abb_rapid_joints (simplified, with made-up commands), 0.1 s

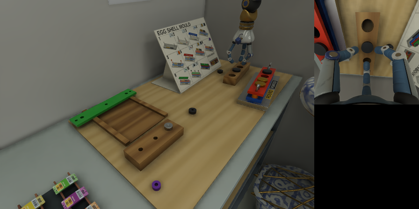R joints -13 32 -21 105 16 46 7, 513 -26 104, 0 0 -100, 92 -40 0, 45, tips 0 -30 146, 26 15 147, -27 15 147. Torso joints 549. Base. Camera 204 861 425, 60 -58 -55, -72 -69 -5
MoveAbsJ [-13.4,32.2,-21.5,105.2,15.8,45.7,7.2], v10, fine, tool0;
g_MoveTo 44.9;
Set_thumb [0.0,-30.3,146.5];
Set_index [26.1,15.5,146.6];
Set_middle [-26.5,15.3,146.8];
Set_torso [549.5];
Set_base [0.0,0.0,0.0];

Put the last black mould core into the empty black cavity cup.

MoveAbsJ [-13.3,32.4,-21.5,104.9,15.9,45.4,7.0], v40, fine, tool0;
Set_thumb [0.0,-30.0,146.5];
Set_index [25.8,15.4,146.6];
Set_middle [-26.6,15.5,146.7];
